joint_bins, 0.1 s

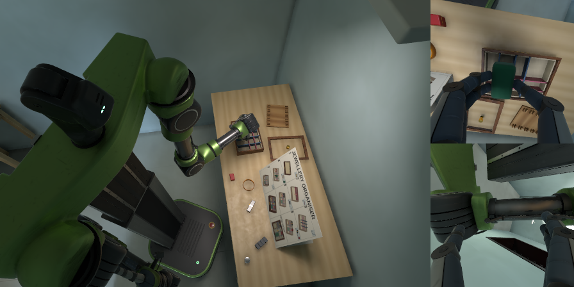R joints 7 -43 129 0 104 0, 66 -218 1421, -76 9 64, -63 8 -77, 126, tips 0 -75 146, 12 74 147, -12 74 147. L joints 59 -8 97 -36 -73 -112, 215 562 943, 0 -1 -100, -52 86 -1, 33, tips 0 26 145, 12 -24 147, -12 -25 146. Torso joints 841. Base. Camera 374 -134 2184, -21 42 -88, 93 36 -4

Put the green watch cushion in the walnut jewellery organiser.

128 128 128 128 128 128 255 128 128 128 128 128 128 128 128 128 128 129 121 126 133 132 38 128 128 128 128 128 128 128 128 128 128 128 128 128
